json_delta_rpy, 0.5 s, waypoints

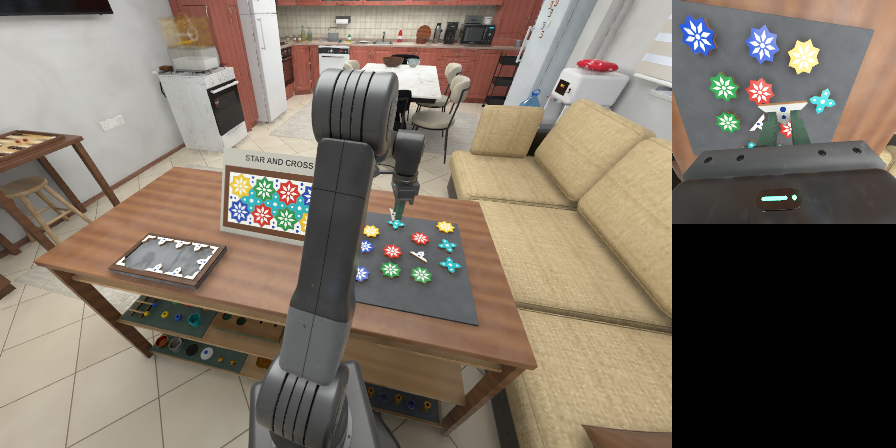R 504 -348 135, 0 -1 -100, 97 -23 0, 18. Base. Camera -85 -20 633, 75 -16 -64, -21 -98 0

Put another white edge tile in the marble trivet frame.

{"arm": {"position": {"x": -25.6, "y": 180.5, "z": 34.5}, "rotation": {"roll": 0.6, "pitch": 0.2, "yaw": -2.3}, "grip": 0.08}, "base": {"forward": 0.0, "left": -0.1, "turn_left": 0.0}}
